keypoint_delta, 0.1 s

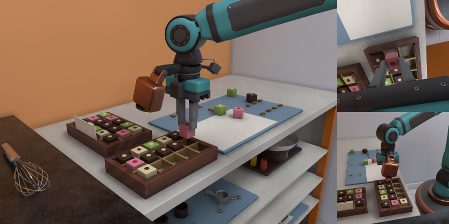R 41 281 697, 0 100 0, 68 0 -73, 29. Camera 371, -1 34 94, 100 3 0

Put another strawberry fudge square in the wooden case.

R500501499502500495495500502
